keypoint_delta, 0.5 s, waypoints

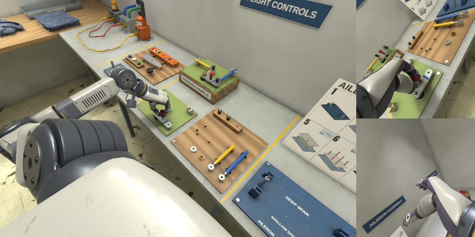R 603 76 -120, 58 26 77, 80 -36 -48, 96, tips 15 -12 123, 21 106 124, 4 106 125, -13 107 122, -28 104 102. L -72 541 481, 5 100 2, -98 5 -19, 2, tips 16 -39 124, 23 -58 126, 7 -53 125, -10 -43 56, -22 -42 51. Base. Head 49 50. Camera 605, 0 77 64, 100 0 0

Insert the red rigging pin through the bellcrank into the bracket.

R500500500 L499513500505501501496501499t501486495i498511496m499503499r500500499l501501500 B500500500 E500500
